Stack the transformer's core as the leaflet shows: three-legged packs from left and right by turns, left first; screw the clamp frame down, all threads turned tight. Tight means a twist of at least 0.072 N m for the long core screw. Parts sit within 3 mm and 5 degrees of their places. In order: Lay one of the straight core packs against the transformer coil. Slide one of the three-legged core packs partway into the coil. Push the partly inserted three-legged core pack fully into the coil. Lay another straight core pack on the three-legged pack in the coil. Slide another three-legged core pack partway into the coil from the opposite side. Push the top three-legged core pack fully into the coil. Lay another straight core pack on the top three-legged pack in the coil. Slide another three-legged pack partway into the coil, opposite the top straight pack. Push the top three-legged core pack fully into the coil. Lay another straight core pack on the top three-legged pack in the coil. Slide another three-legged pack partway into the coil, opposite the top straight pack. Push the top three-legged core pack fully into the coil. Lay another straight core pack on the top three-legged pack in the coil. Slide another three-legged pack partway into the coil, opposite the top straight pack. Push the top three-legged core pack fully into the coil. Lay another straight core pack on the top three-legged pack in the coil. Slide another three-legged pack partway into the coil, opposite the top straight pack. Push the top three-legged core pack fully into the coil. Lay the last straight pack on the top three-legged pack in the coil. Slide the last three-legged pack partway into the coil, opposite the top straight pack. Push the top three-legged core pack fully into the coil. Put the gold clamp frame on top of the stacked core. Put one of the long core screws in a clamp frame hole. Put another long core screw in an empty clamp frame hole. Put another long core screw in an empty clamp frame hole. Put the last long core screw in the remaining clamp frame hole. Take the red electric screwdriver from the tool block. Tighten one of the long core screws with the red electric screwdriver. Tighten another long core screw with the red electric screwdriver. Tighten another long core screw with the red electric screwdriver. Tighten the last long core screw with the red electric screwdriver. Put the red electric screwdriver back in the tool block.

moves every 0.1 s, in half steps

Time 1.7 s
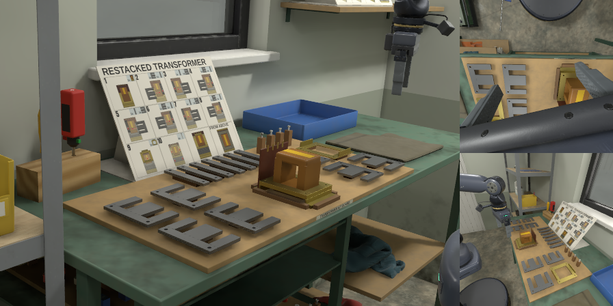C516 R601559589500600501461501408110e639487515

hold
B504500495
B516499483
B531497468
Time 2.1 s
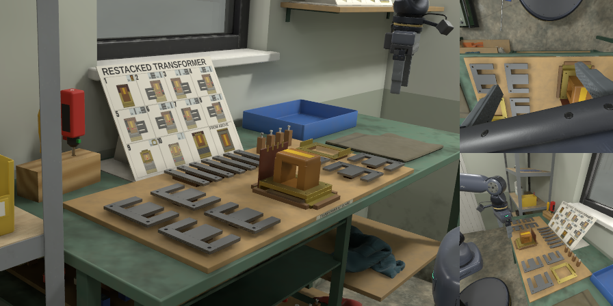C516 R601558593500600501458501409110e637487516

B544496454
B552495445
B555494441
B554494442
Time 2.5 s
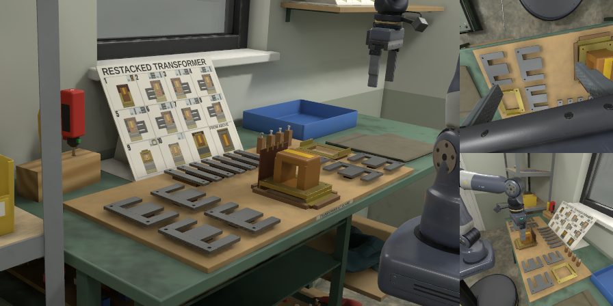C516 R595559613501600501443501418110e620487530

B548495448
B537496459
B524497474
B510499490
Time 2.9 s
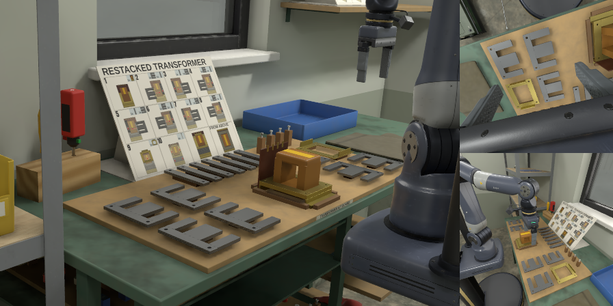C516 R595559626501600500435501424110e609487543

hold
hold
hold
R499500502
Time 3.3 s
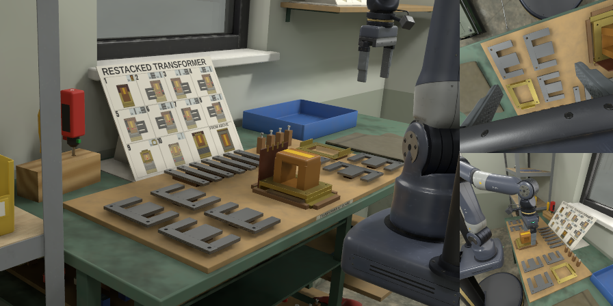C516 R595559625501600501435501424110e608487543

E510504
E535515
E564527
E582535
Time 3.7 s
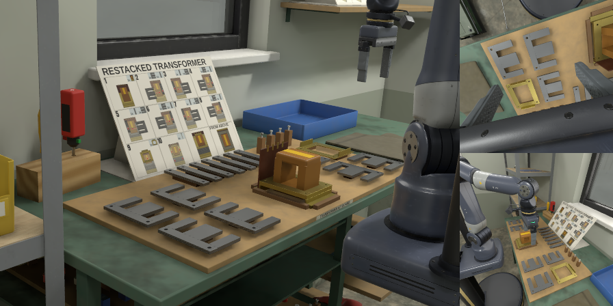C516 R595559625501600501435501424110e608487543

E578534
E554524
hold
hold
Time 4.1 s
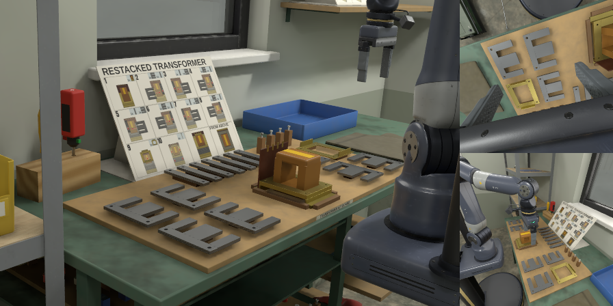C516 R595559625501600501435501424110e608487543

hold
hold
hold
hold
R480520504500500500460
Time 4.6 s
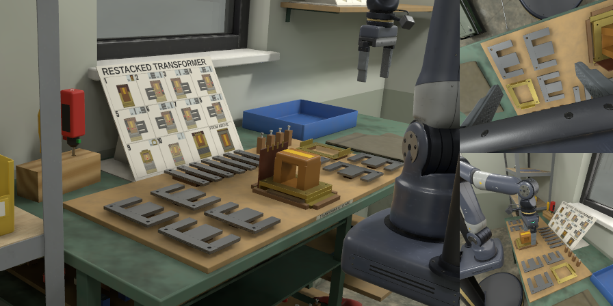C516 R594559626501600501435501424110e608487543

R458542509500500500460
R442558515500500500460
R433566517500500500460
R430568517500500500460
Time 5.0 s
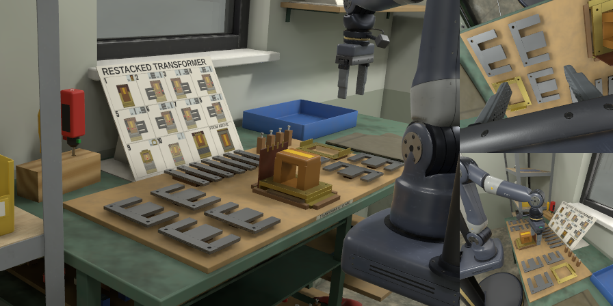C516 R581572629501600500435501424076e605488551

R429568515500500503460
R429568515500500503466
R430570517
R429570518
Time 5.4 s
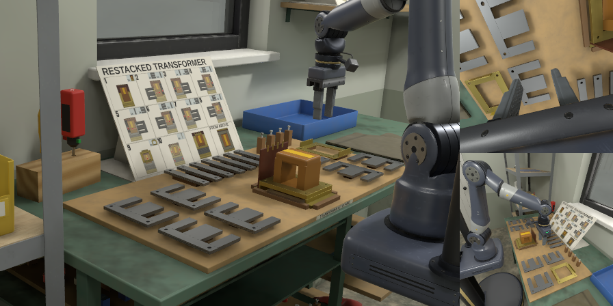C516 R565588633501600500435500424040e598491563

R430568517
R429570515
R429568515
R429568518
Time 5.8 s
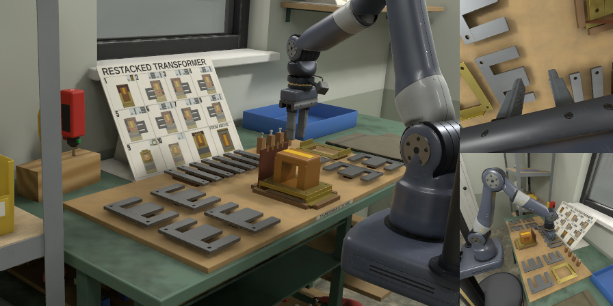C516 R549604637500600500435500424038e587497575

R433566517
R446554514
R461536509
R481518503
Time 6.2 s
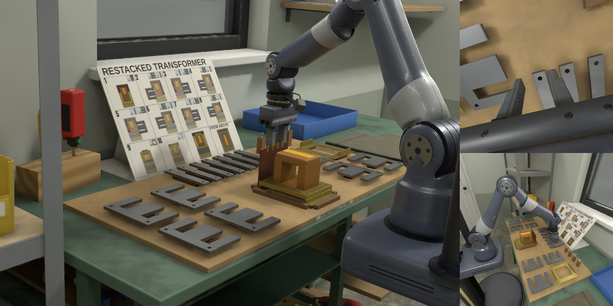C516 R538614639500600500435500424038e577505584

hold
hold
hold
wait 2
R503498500
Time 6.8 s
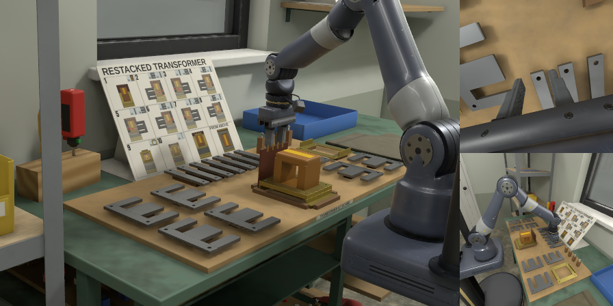C516 R538615639500600500435500424038e577505584

R503496500
hold
hold
hold
R496508501500498500500
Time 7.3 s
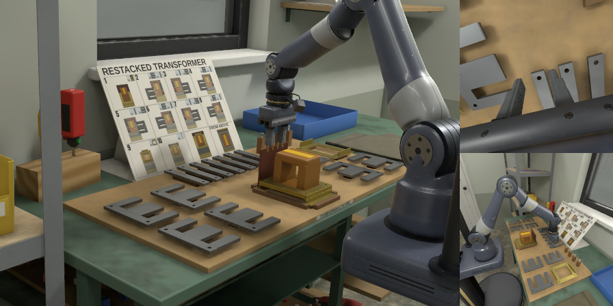C516 R538614640500600500435500424038e577505584

R490518503
R493522504
R498522501
R502516499
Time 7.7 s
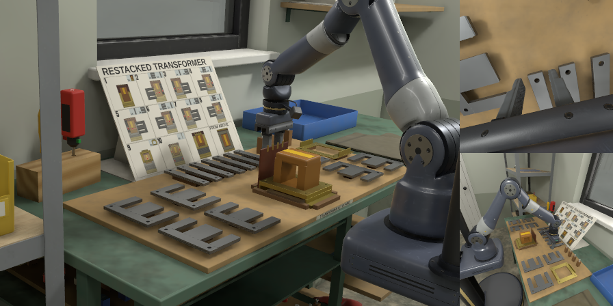C516 R536619640500600500436500423038e575507586

R502508499500500500500
R502504499
hold
hold
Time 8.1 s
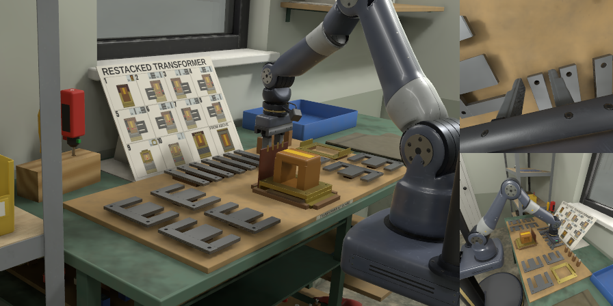C516 R536620640500600500436500423038e574508587

R502498499500500500462
hold
hold
hold
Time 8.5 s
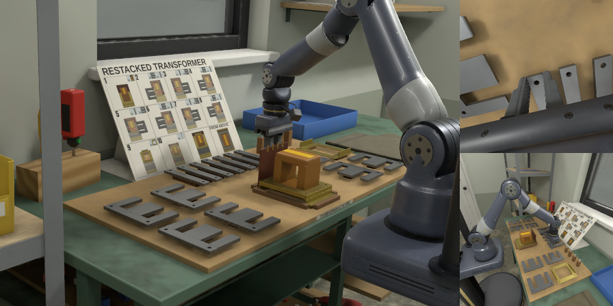C516 R536620640500600500436500423022e574508587

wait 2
R502496499
R502486499
R501476502
R501472502
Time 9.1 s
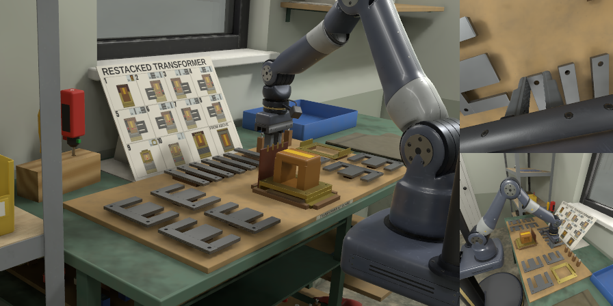C516 R536618640500600500436500423021e575507586

R502474499
R502484499
hold
hold
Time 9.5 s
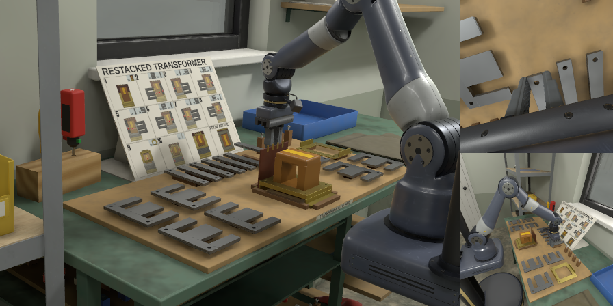C516 R536615640500600500436500423021e576506585

hold
R519494476
R541488452
R557482434
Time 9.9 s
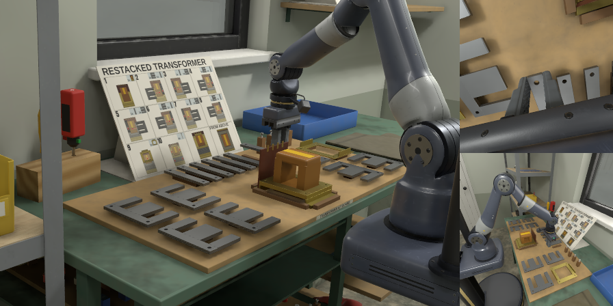C516 R542613633500600500436500423021e579503581

R565482425500502500500
R568482419
R568484419500502500500
R568486419
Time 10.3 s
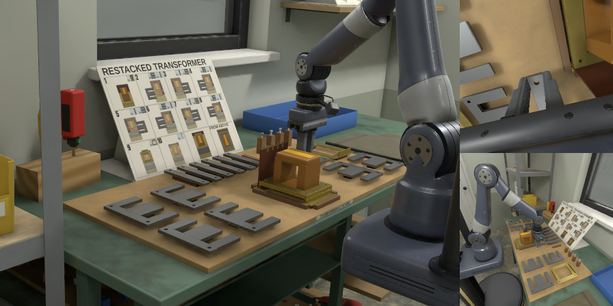C516 R557610616500600500435500424021e590493567

R566488420
R565492419500502500500
R561496417
R544502413
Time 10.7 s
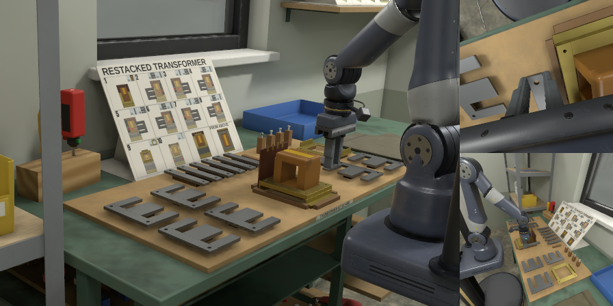C516 R570609597500600501434500425021e601488552

R521510417
R492516441497498500500
R471518472
R477512491498498501500
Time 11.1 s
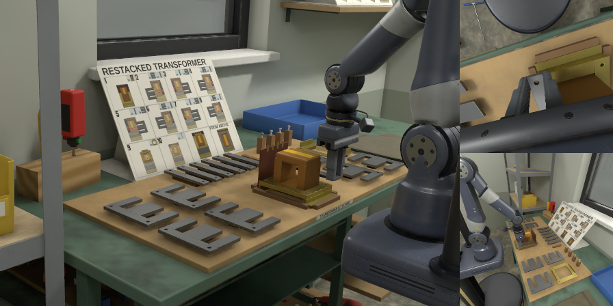C516 R568613586500600500435500424021e603488547

hold
R500498500
hold
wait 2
R498500501
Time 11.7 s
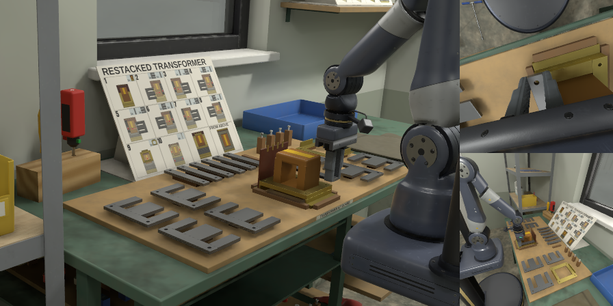C516 R567613586500600500435500424021e602488547

hold
hold
hold
R490506501
R483512501
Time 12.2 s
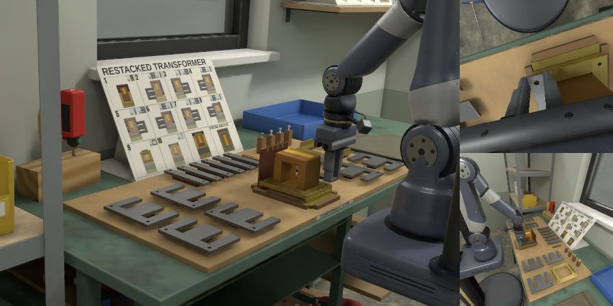C516 R566614586500600500435500424021e601488549

R487512500500498500500
R493506501
R497502500
R498502501
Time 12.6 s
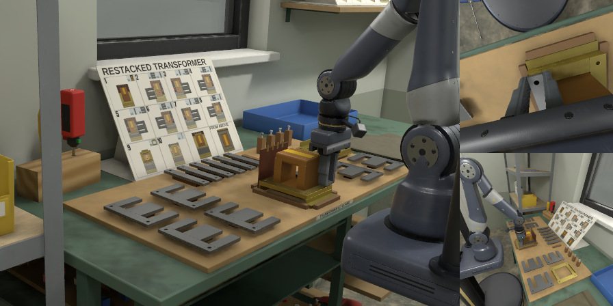C516 R564616586500600500436500423021e598488551

hold
R500500503500500500510
R498500501500500500509
R500500500
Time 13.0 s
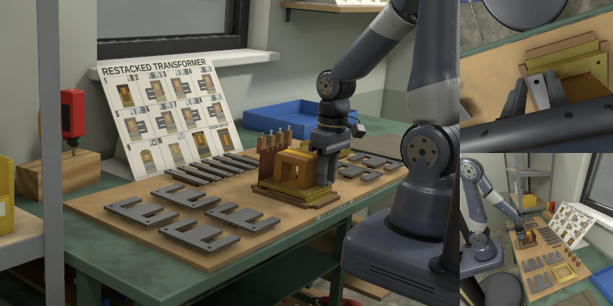C516 R564616587500600500436500423030e598489551

hold
hold
hold
R505478490500506500500
R510460478500514500500
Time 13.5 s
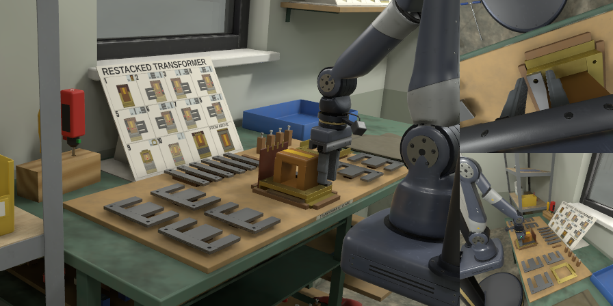C516 R564613585500600500433500425030e600488549

R507460462502524499500
R498470452500534500500
R488484445500536500500
R476494447499536498525
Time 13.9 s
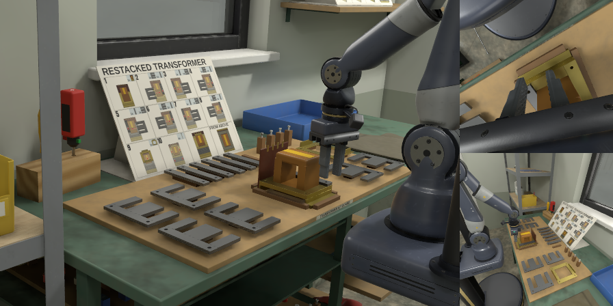C516 R563607574500600501417501444030e609487540

R466500450497536500500
R458504454498536501500
R452506459500536500500
R451506463499538498500
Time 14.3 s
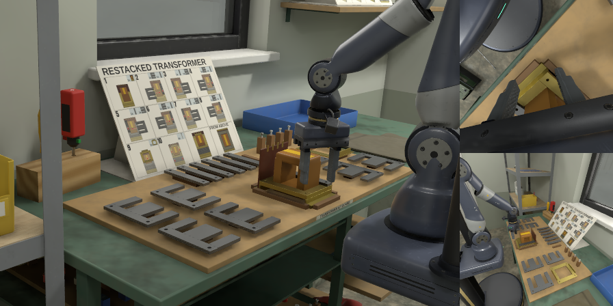C516 R553608564501600501405501469055e607487541

R448506466498538501500
R447506469498536501500
R447506469498536501500
R447506469500536500500
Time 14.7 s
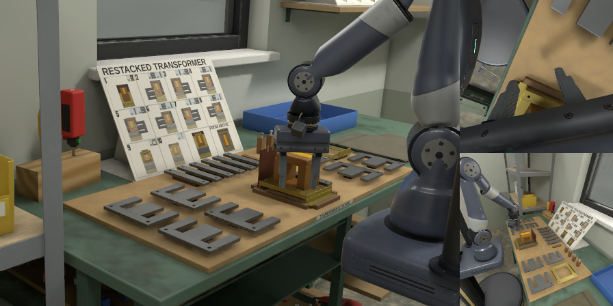C516 R541609557500600500400500497055e598488543

R449508467500536500500
R449508467498536501500
R450508466498538501500
R450508466500536500500
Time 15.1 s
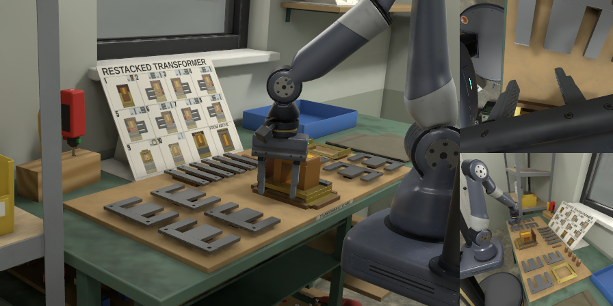C516 R530611549501600500403501525055e587490543

R450508466500536500500
R450508466498536501500
R452508465500536503500
R453508466501536502500
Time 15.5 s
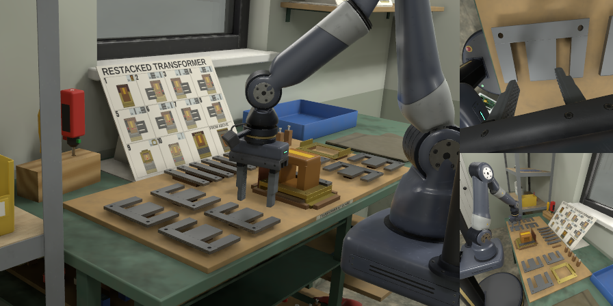C516 R519613541500600500414500551055e578493541

R457508471500534500500
R464508476500528500500
R479504484498516501500
hold
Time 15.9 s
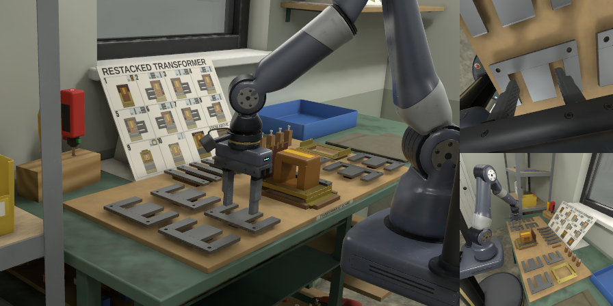C516 R512615537500600500424500565055e571495539

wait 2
R501500502
hold
R501504502
R500512500
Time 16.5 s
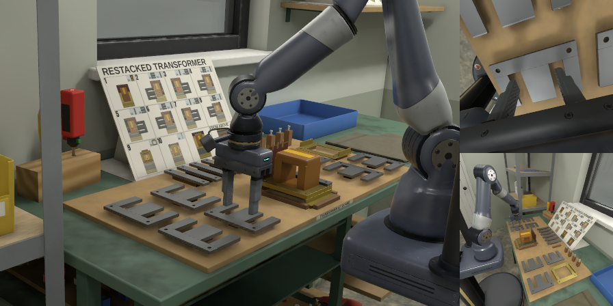C516 R512615537500600500424500564055e571496539

R500520500
R500522500
R501518502
R503510500
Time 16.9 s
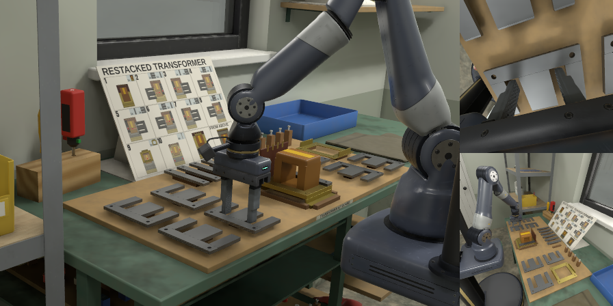C516 R511620537500600500424500564055e567497539

R503504500
hold
R501500502
R501498502500500500460
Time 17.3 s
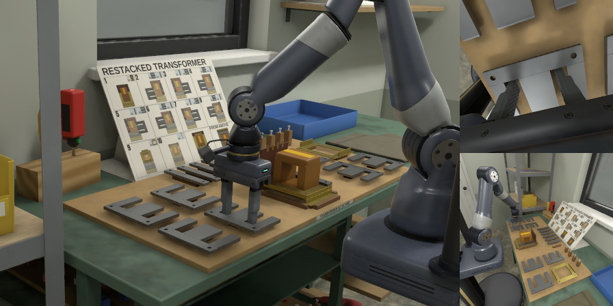C516 R511620537500600500424500564055e567498539

R501498502500500500460
R501498502500500500460
R501500502500500500460
R501498502500500500490
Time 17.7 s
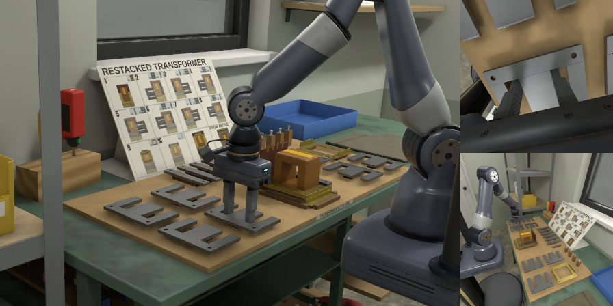C516 R511620537500600500424500564044e567498539

R501488502500500500490
R501476502500500500490
R501470502
R503472500
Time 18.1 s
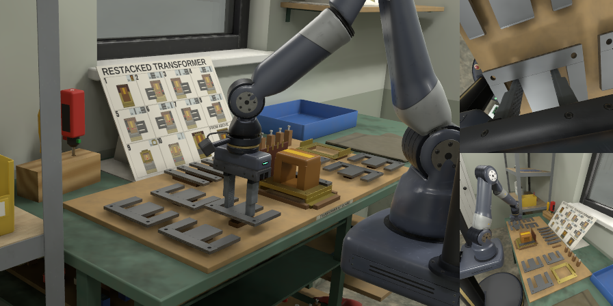C516 R511616537500600500424500564044e569496539

R503482500
hold
hold
R519492526
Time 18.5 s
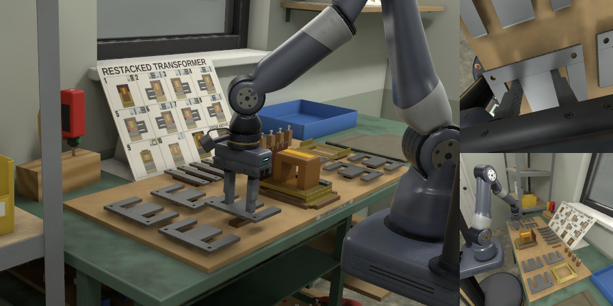C516 R512615537500600500423500564044e570496539

R540488553
R553484575
R560486586
R562492592
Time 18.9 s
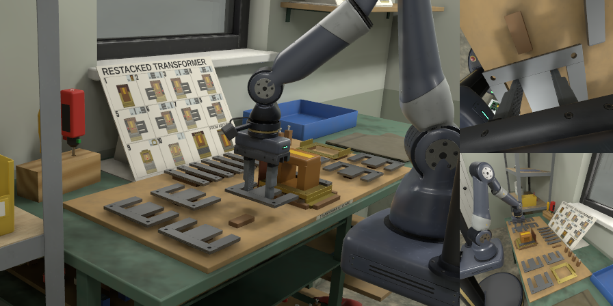C516 R524612554500600499424500564044e579492544

R556500588
R542508574
R527514553
R513510528
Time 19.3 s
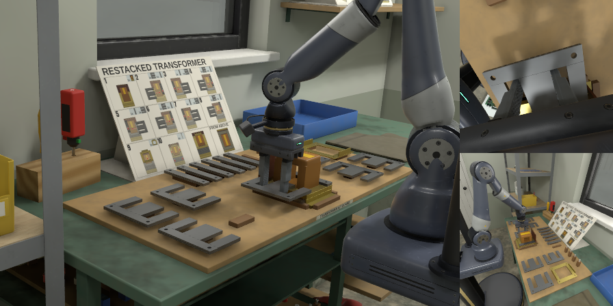C516 R532615568500600500424501564044e583491549

hold
R501498502
hold
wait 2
R500498503
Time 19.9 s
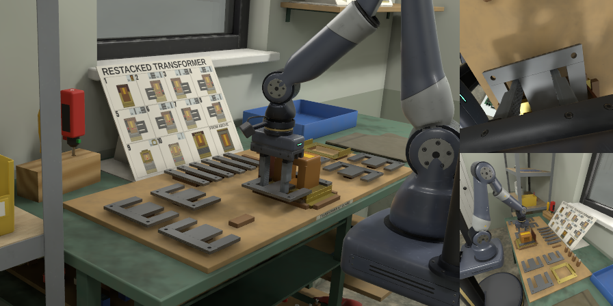C516 R532615569501600500423500564044e582492550

R498500507
R503498510
R512496514
R518496519
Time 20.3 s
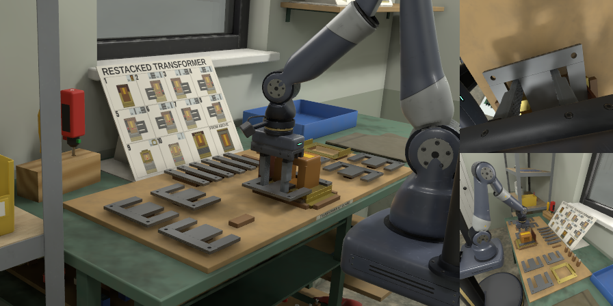C516 R532615571501600500424501564044e582492551

R522498526
R523498527
R523498525
R518500519
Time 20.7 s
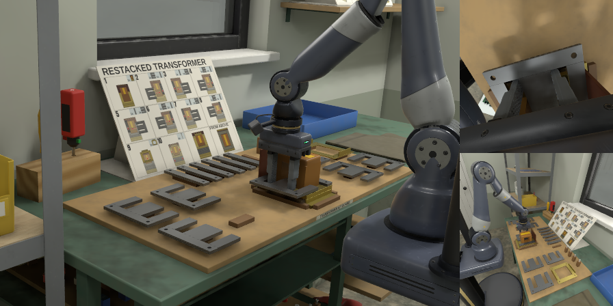C516 R537616576500600500424500564044e584491552

R512500514
R506500508
hold
hold
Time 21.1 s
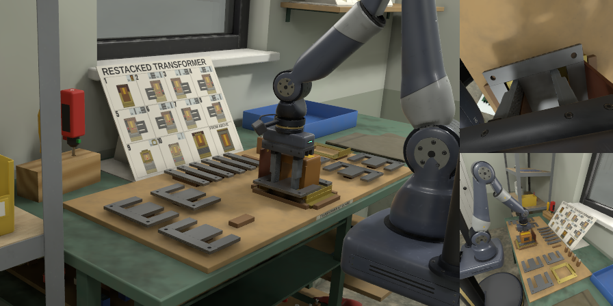C516 R539616578501600500424500564044e585491553

R501502502500500500510
hold
hold
hold
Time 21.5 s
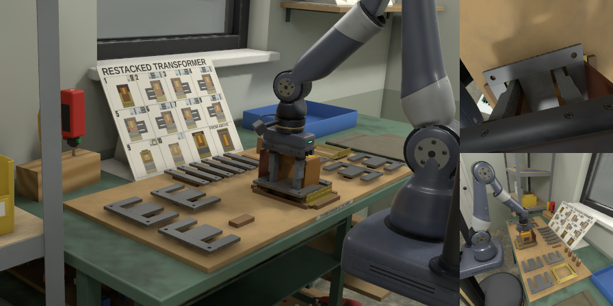C516 R539616578500600500423500564053e585491553

R500498500
R501484502
R499470498
R489474483
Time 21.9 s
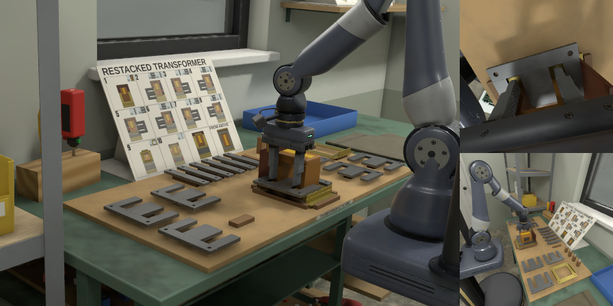C516 R538612578500600500424500564054e587491552

R476486468
R465498459
R464506457
R480524473
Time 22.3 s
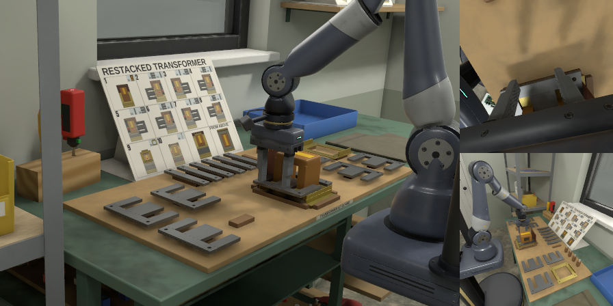C516 R531612569501600500423500564054e584491549

R496536493
R506526508
R512508514
R518500519
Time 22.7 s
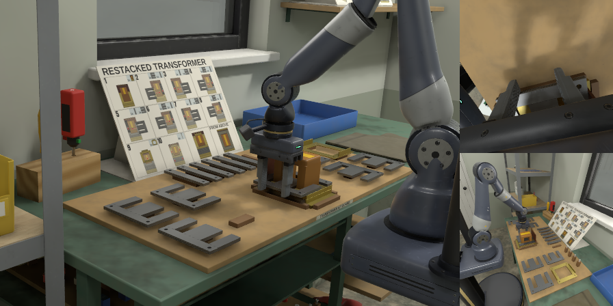C516 R532617571501600500424501564054e581492551

R520498520
R518498521
R514498517
R510500512
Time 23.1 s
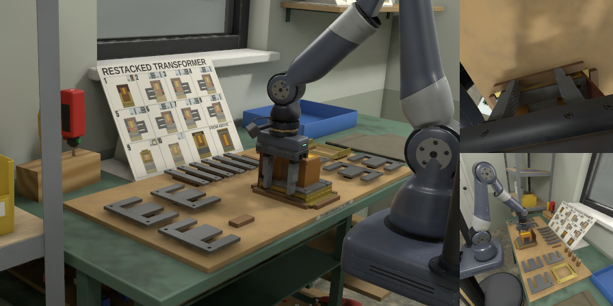C516 R535617574500600500424500564054e582492552

R508500506
hold
hold
R492488491500494500500
R480476483500486500500
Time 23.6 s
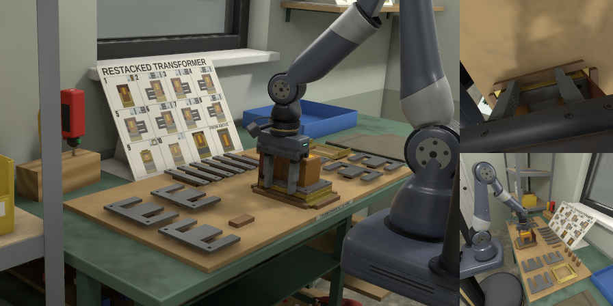C516 R535616574500600500423500563054e583492552

R469470479500476500500
R466474484500468500500
R464480488500464500500
R464488494498464501484
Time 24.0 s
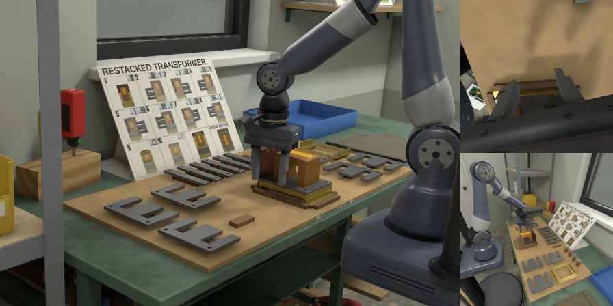C516 R527610570501600500410500544054e583492550

R464494501498464501500
R467496507500464500500
R469496513500464500500
R472498516498464501500
